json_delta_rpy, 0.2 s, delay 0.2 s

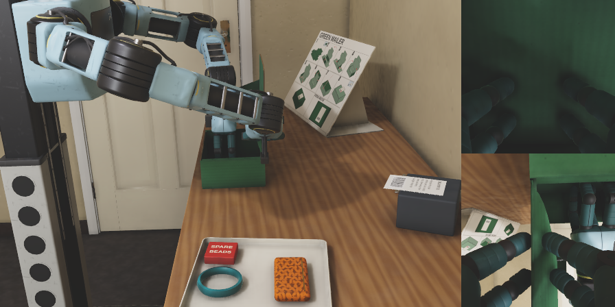R 491 -89 135, -2 90 -44, -100 -1 3, 7, tips 19 -12 129, 19 11 129, -19 18 129, -19 -12 129. L 393 44 17, 0 0 -100, 1 -100 0, 40, tips 19 28 131, 19 -28 131, -19 -28 131, -19 28 131. Base. Camera 460 -1335 534, -4 94 -34, 100 2 -5

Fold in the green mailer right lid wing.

{"right": {"position": {"x": -0.1, "y": 0.1, "z": 0.4}, "grip": 0.00, "thumb": {"thumb_x": 0.0, "thumb_y": 3.1, "thumb_z": -0.8}, "index": {"index_x": 0.0, "index_y": -4.5, "index_z": -1.3}, "middle": {"middle_x": 0.0, "middle_y": -3.0, "middle_z": -0.7}, "ring": {"ring_x": 0.0, "ring_y": 3.4, "ring_z": -1.1}}, "left": {"grip": 0.23}}
